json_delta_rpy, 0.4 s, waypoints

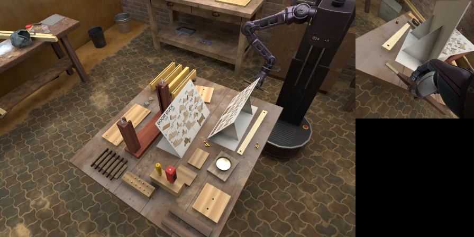R 303 -246 86, 0 0 -100, 97 -26 0, 9, tips 13 29 104, 20 51 105, 5 51 105, -8 35 48, -16 30 49. Base. Camera 1589 5 1232, -50 -40 -77, -55 83 -8

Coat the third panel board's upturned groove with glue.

{"arm": {"position": {"x": 0.1, "y": 0.5, "z": 0.1}, "grip": 0.00, "thumb": {"thumb_x": 2.0, "thumb_y": 16.0, "thumb_z": -6.0}, "index": {"index_x": -1.4, "index_y": -8.0, "index_z": -2.8}, "middle": {"middle_x": -0.1, "middle_y": -7.5, "middle_z": -3.1}, "ring": {"ring_x": -0.1, "ring_y": -0.2, "ring_z": -0.1}, "little": {"little_x": 0.7, "little_y": 0.1, "little_z": 0.2}}, "base": {"forward": 19.6, "left": 109.7, "turn_left": -4.8}}
